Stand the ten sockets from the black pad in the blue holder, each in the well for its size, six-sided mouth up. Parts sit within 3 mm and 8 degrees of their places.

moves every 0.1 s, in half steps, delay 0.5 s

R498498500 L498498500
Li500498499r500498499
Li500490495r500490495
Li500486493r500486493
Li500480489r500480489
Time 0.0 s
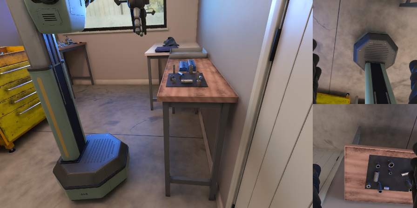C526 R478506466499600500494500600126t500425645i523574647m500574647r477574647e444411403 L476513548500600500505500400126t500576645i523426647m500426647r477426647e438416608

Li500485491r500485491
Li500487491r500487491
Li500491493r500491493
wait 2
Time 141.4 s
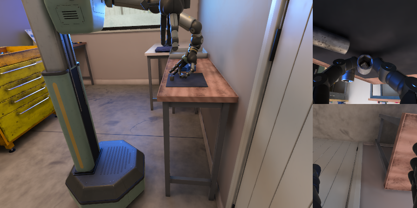C526 R512515404499600500494500600126t500425645i523574647m500574647r477574647e464423351 L539573504461582460572500430017t500519644i523411640m500484646r477413641e499473545

L506476580543510453500t500488496i500501500m500518493r500505503
L507484578543510453500t500486494m500522490
L506486580541510450500t500483493i500501500m500525488r500501500e485484530
L505490580539508450500t500481492i500501500m500528486r500501500e483512538
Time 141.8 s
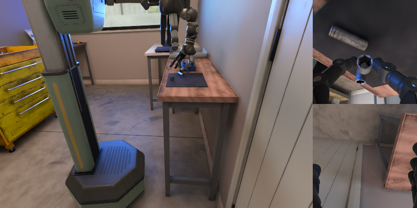C526 R512515404499600500494500600126t500425645i523574647m500574647r477574647e464423351 L541564516479596480569500427017t500519644i523419644m500483646r477413641e498460560

L506494580539508450500t500479491m500531484r500501500e486526532
L506500582539510450500t500478490m500533482r500503501e489544531
L507504578537510450500t500479490r500503501e485554528
L506510570532508453500r500503501e484568532
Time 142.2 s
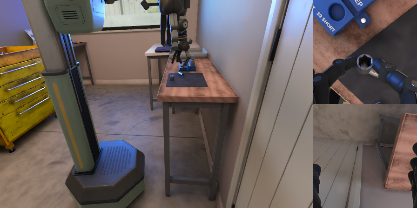C526 R512515404499600500494500600126t500425645i523574647m500574647r477574647e464423351 L544560533514598511563500422017t500519644i523421645m500483646r477417644e493449571

L506516558527506462500e483568526
L501522541519504475500e487552514
L501522520509502485500e491534507
L499514508503502492500t500481492i500501500m500530485r500501501e495516505
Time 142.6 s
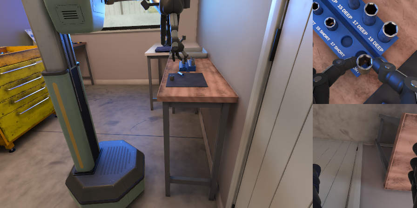C526 R512515404499600500494500600126t500425645i523574647m500574647r477574647e464423351 L546559551549580535558500418016t500518644i523422645m500484646r477420644e489453579

Lt500487495i500502501m500521491r500502501
L498498500t500492497m500515494
hold
Li500499500
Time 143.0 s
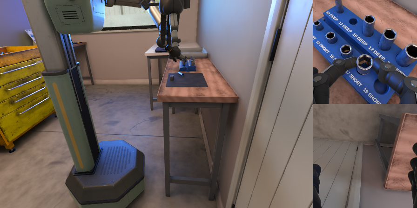C526 R512515404499600500494500600126t500425645i523574647m500574647r477574647e464423351 L548562562567559544554500416016t500518644i523422645m500484646r477422645e486465585

Lr500499500
hold
L498498498
hold
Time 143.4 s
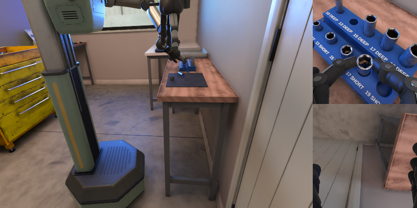C526 R512515404499600500494500600126t500425645i523574647m500574647r477574647e464423351 L548563563569558544554500416017t500519644i523424646m500483646r477424646e485467585

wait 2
L498502500
L498506500500500502500
L498506500499500504500
L498506500
L498508502
L498508502
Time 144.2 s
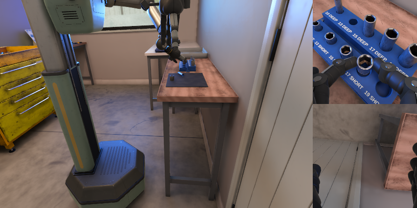C526 R512515404499600500494500600126t500425645i523574647m500574647r477574647e464423351 L548563562569558544554500416018t500519644i523422645m500483646r477423646e485468585

L498508502
L498508500e498510500
L498508500e493516507
L498506500e491516503
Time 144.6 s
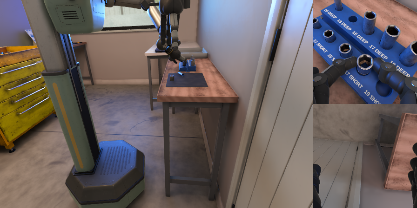C526 R512515404499600500494500600126t500425645i523574647m500574647r477574647e464423351 L548565562568559544554500416018t500519644i523422645m500483646r477423646e485468585

L498508502e498508502
L498508500
L498504500
L498502500t500490496m500517493
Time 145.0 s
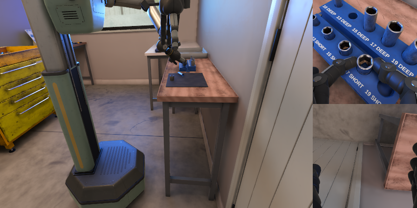C526 R512515404499600500494500600126t500425645i523574647m500574647r477574647e464423351 L548567562568559544554500416018t500519644i523422645m500483646r477423646e485469585

Lt500487495m500520491
Lt500485494m500524489
Lt500483493m500527487
Lt500491497m500514494
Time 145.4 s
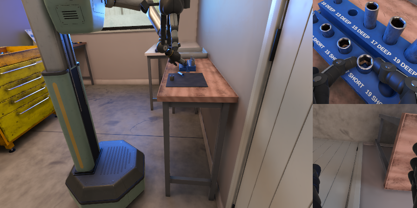C526 R512515404499600500494500600126t500425645i523574647m500574647r477574647e464423351 L548569562568559544554500416018t500519644i523422645m500483646r477423646e484471585

L496500501t500501500m500500501
Lm500499500
L498500500t500501500
L498498500t500501500m500500499
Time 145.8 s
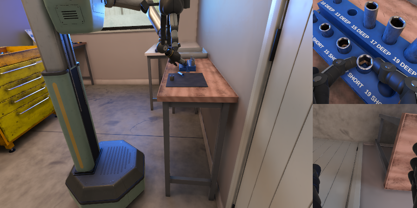C526 R512515404499600500494500600126t500425645i523574647m500574647r477574647e464423352 L548569562568559544554500416017t500518644i523422645m500483646r477423646e484471585

Lt500502500m500500499
L498488500t500506500i500498499m500495500r500498499
L498474500t500511500i500487493m500490500r500487493
L492462486498500502500t500512501i500483490m500489501r500485491
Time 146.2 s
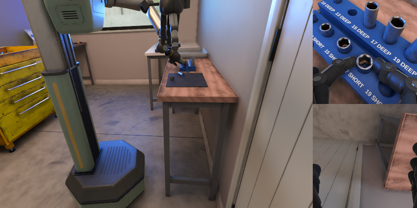C526 R512515404499600500494500600126t500425645i523574647m500574647r477574647e464423352 L548569562568559544554500416020t500519644i523422645m500482647r477423646e484471586

L482458462495500507500t500508500i500484490m500492500r500486492
L474464439492498513500t500504500i500487491m500496500r500487491
L467472419489498516500t500502500i500491493r500490492e540486444
L461480408489500518500i500494495e554456422
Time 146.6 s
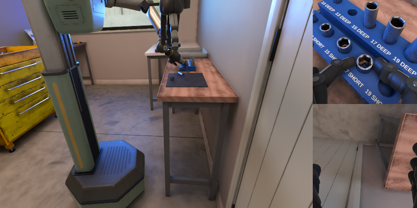C526 R512515404499600500494500600126t500425645i523574647m500574647r477574647e464423352 L548569562568559544554500416024t500522644i523422645m500480646r477422646e484471586

L461484406488500520500r500496496e554442412
Re504500503 L460490404488498520500i500497497r500498498e546438409
L459492408488498520500e536440411
L459496406486500520500e528436409
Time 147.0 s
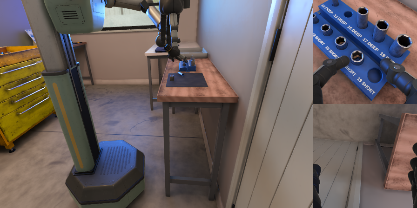C526 R512515404499600500494500600126t500425645i523574647m500574647r477574647e464423351 L545561555565564541554500416044t500532644i523404634m500470646r477405635e484472585

L457506407486500522500i500496497r500498498e519446414
L459504406486500522500e513470427
L461508406488500522500i500498498r500497497e509502449
L464514417489500518500r500495496e507518459
